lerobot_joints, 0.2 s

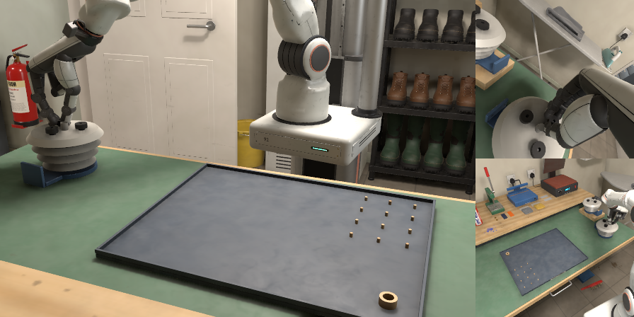R joints 24 22 94 -55 54 64, 627 -354 943, 4 0 -100, 21 -98 1, 9, tips 22 47 176, 33 71 177, 8 84 179, -14 61 79, -31 60 72. Torso joints 440. Base. Camera 1359 528 1263, -81 -46 -36, -50 87 0
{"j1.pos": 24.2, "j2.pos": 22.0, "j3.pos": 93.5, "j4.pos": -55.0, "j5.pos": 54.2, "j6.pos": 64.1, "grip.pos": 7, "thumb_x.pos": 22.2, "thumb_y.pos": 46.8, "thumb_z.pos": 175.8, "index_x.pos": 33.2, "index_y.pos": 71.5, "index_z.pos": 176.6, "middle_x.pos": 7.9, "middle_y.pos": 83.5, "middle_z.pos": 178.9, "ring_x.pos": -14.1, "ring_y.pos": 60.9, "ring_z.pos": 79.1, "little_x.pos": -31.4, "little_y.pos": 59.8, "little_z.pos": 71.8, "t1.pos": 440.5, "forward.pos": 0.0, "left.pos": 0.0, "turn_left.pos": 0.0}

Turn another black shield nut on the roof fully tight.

{"j1.pos": 24.3, "j2.pos": 21.7, "j3.pos": 93.9, "j4.pos": -55.0, "j5.pos": 53.5, "j6.pos": 63.9, "grip.pos": 0, "thumb_x.pos": 25.4, "thumb_y.pos": 73.3, "thumb_z.pos": 166.7, "index_x.pos": 31.1, "index_y.pos": 66.5, "index_z.pos": 174.6, "middle_x.pos": 7.3, "middle_y.pos": 62.0, "middle_z.pos": 168.6, "ring_x.pos": -14.5, "ring_y.pos": 60.5, "ring_z.pos": 79.5, "little_x.pos": -30.9, "little_y.pos": 59.8, "little_z.pos": 71.8, "t1.pos": 440.4, "forward.pos": 0.0, "left.pos": 0.0, "turn_left.pos": 0.0}
